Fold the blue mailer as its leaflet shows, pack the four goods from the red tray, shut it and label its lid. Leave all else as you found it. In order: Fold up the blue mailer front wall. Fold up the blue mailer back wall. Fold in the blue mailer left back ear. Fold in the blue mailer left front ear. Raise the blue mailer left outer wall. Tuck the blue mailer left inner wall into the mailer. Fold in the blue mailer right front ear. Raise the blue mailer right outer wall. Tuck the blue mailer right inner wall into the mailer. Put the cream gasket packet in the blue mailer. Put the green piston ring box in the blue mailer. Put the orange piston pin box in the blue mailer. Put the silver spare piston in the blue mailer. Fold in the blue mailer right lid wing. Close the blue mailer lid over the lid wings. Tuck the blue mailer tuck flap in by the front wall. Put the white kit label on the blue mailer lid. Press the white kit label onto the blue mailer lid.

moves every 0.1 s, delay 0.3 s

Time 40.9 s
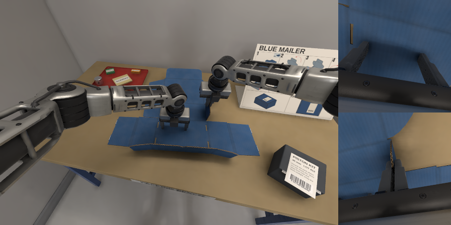C549 R544613362501598520600500492003e589543299 L504629341501599510600500491092e441555305 E500549

R496504469
R495512469495498500500e507500495
R495519470494498500500e504504496
R496525473493498500500
R497529478
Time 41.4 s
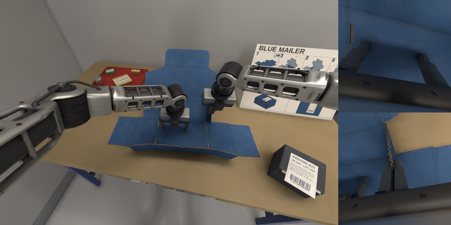C548 R543611348501598521600501492002e597542294 L504630341501599510600500491092e442555305 E500549

R498530485
R498530492
R499526498
hold
hold
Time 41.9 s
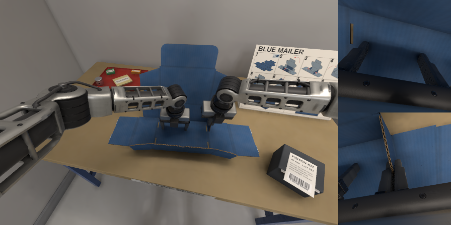C548 R542618339502598518600500493002e600544293 L504630342501599512600500491092e442555306 E500549

R500514504
R500515504
R500521504498499500505
R500528504
R500532505
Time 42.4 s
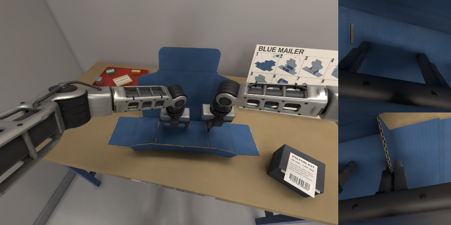C548 R542620338501598517600500493002e600545292 L504630342501599512600500492092e442555306 E500549

R501530504497499500505
R501526503
R501523502
R501518502
R501517502
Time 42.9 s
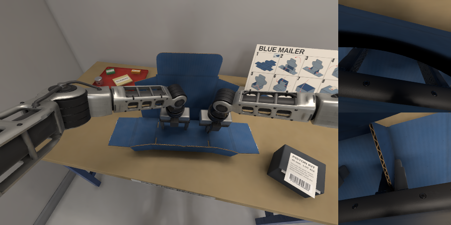C548 R542629338501599517600500494003e598549292 L504630342501599512600500494092e442555305 E500549

hold
hold
L496491498498501500475
L495468497498501500460
L498452502502501500462e485473507
L501452504505503501481e491471507
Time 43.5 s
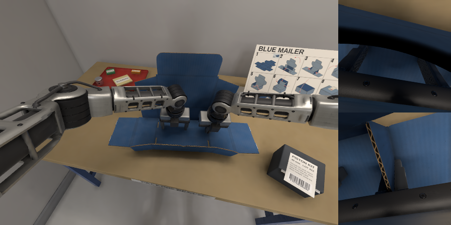C548 R542630338501599516600500494003e597550293 L504630342501599512600500494092e442555305 E500549

L503457507509506502500
L504462510513509503489
L505464511514510503500
L506465511515509503488
L507464512515509503500
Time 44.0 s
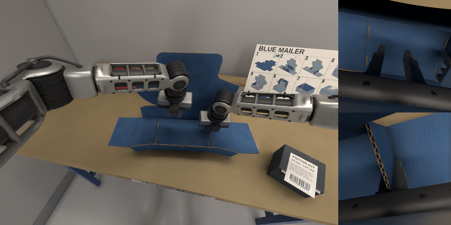C548 R542630338501599516600500494003e598550292 L503605342500598522599503487023e436543308 E500549

L507464512515510503489e498476501
L507464512516510503500e498474500
Re496504502 L506467513514509502500
L504481523508505501500
L502496535
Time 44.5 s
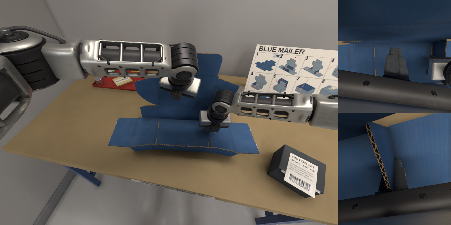C548 R542629338501599516600500494003e597550292 L507584347502587550595515471000e435531309 E500549

L501507536500500501500
L501509532
L500509525
L500508518
L500506511
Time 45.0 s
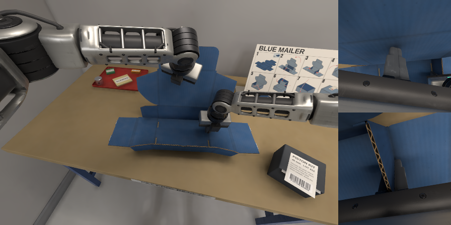C548 R542629338501599516600500494003e597549293 L508577361503581559592520467000e437526309 E500549

hold
hold
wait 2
L498504501499501500500
L495509487498508499500
L492514471497515499500
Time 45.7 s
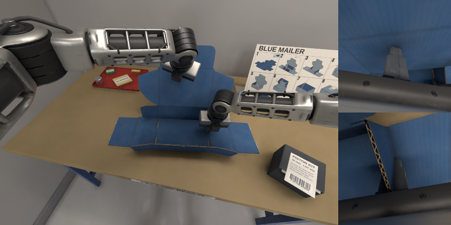C548 R542629338501599516600500494003e597549293 L508579366504581559592520467000e439528310 E500549

L490517464497518499500e462503494
L489518464497519498500
L486519471496519498500
L481520479496519499500
L475522490496519499500
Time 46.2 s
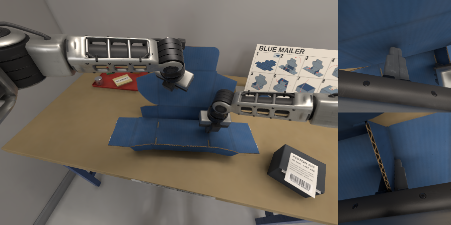C548 R542629338501599516600500494003e597549293 L505583355515582555585518450000e427530308 E500549

L470524498496519499500
L467524503496519499500
L466524504497518499500e472502482
L466524504497518498500e475504482
L466523505497519498500
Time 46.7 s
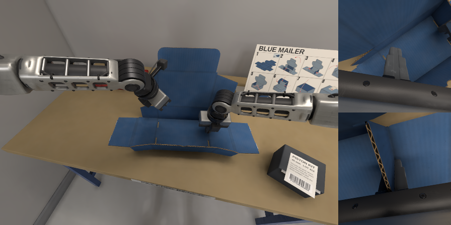C548 R542629338501599516600500494003e597549293 L493594345535584541562512422000e407534300 E500549

L466524504497519499500
L466524504497519499500
L466524506497519499500
L468523509497519499500
L472522516497519499500
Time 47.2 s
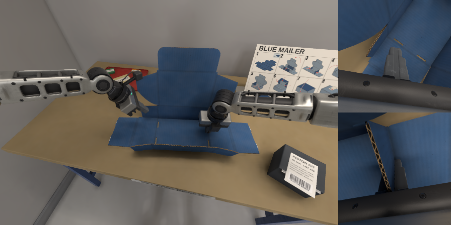C548 R542629338501599516600500494003e597549293 L474606346549585522532506405000e394538291 E500549

L478520521497518499500
L488513515499511499500
L496505506500504500500
L499502503
hold
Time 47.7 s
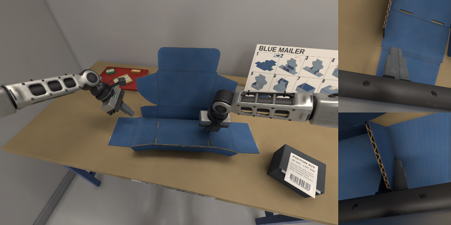C548 R542629338501599516600500494003e597549293 L457617352555584499498500400000e398548292 E500549

hold
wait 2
L500502503
L500503504
hold
hold
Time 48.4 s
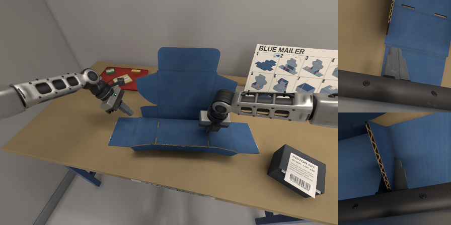C548 R542629338501599516600500494003e597549293 L456618353555584497494500400000e400549293 E500549

L501502505
L505503520
L509504536
L521504531
L538504513e529500513
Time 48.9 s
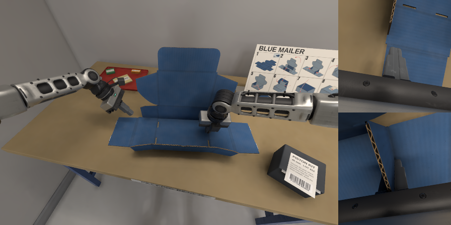C548 R542629338501599516600500494003e597549293 L456618354555584497494500400000e401549293 E500549

L535506494e506497503
L515508479
L501510472501499502500
L504510473504497505500
L510508479506496506500
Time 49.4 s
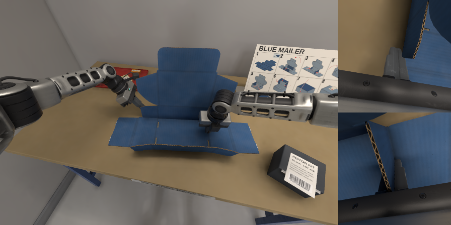C548 R541630338501599516600500494003e597550293 L469620363555584497494500400000e415551301 E500549

L511506486506497506500
L511504491506497507500
L511503493507497507500
L512504493506496506500
L513505494505493505500e507489507
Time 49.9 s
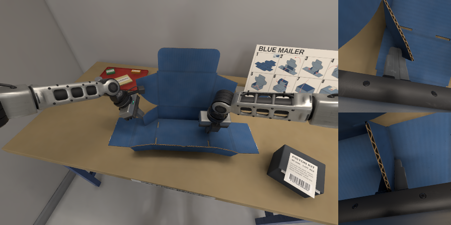C548 R542630338501599516600500494003e597550293 L472624350547588507499509400000e403548296 E500549

L514505495504491505500
L514504495504491505500
L513504496504491505500
L514504497505491505500
L515505498505491504500
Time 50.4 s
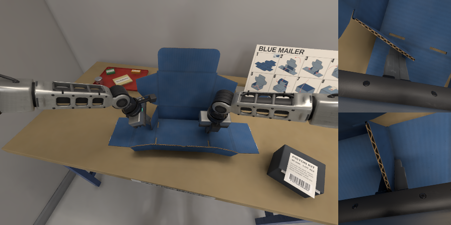C548 R542630338501599516600500494003e597550293 L479625345536591522508521403000e406542299 E500549

L515504499505491504500
L518504501506489504500
L523504506507486505500
L523504511506485505500
L520502515503486503500
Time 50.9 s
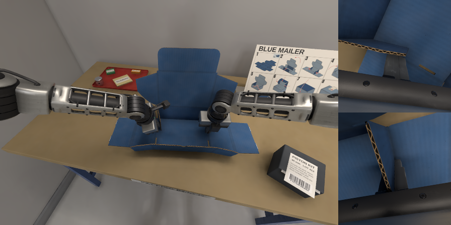C548 R542630338501599516600500494003e597550293 L486626342522590536521532408000e413544302 E500549

L514502517500489500500
L510502517499491498500e516501503
L506502513499494497500
hold
hold
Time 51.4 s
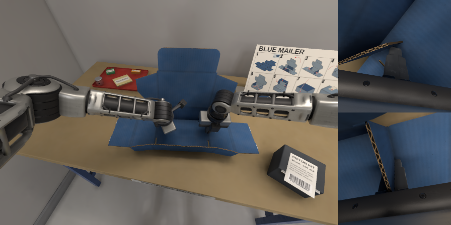C548 R541630338501599516600500494003e597550293 L497627348506588547541541418000e429550305 E500549

hold
hold
L500502503
L500490501
L500469498
L498455495499499500500
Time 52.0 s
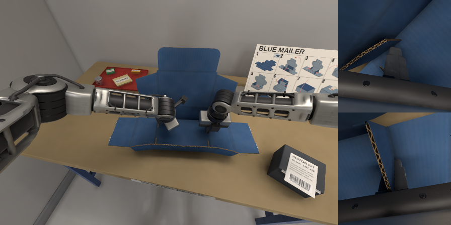C548 R542629338501599516600500494003e597549293 L498627350506588547547539421000e432550306 E500549

L493453493e484472502
L482464490499496499500e477477498
L467482485497490497500e467487492
L456495481496487495500e457496485
L453499481496487495500e454499480
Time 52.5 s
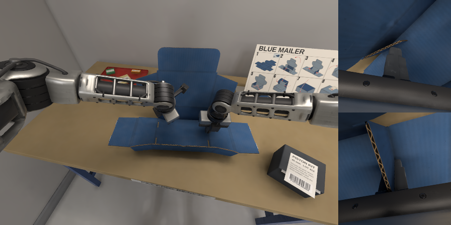C548 R542629338501599516600500494003e597549293 L497609348506588547547539421000e426541307 E500549

L454503479496487495500e457501477
L456509476496486495500e460501475
L460515472496486495500
L466521470496487495500
L469525468496487495500
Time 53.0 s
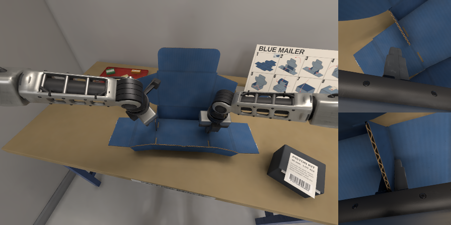C548 R542630338501599516600500494003e597550293 L475604337504590544566530431000e404537298 E500549

L470526467496487496500
L477520475497490497500
L490510490
L499503500
L501501502499500500500
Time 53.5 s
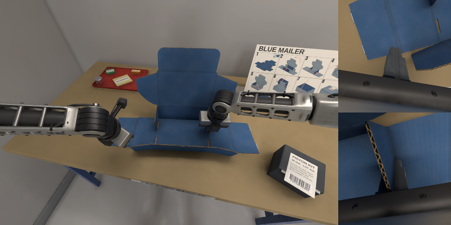C548 R542630338501599516600500494003e597550293 L455614319503592538584519449000e387543282 E500549

hold
hold
L502508486
L506515470
L516515471e510516507
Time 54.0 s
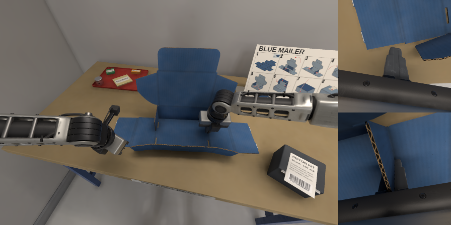C548 R542630338501599516600500494003e597550293 L453616315503593537586517453000e385543279 E500549

L528512482e522518520
L536508495e532518527
L537504506
L523498522499498499500
L506493535499495498500
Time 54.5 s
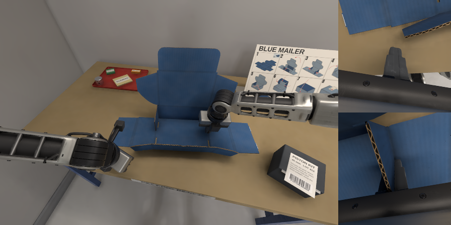C548 R542629338501599516600500494003e597549293 L459622304503593538586517452000e389550283 E500549

L498493541500491496500
L498496539499488495500
L505500529497489496500
L513501518496492497500e514499511
L516502512495493498500
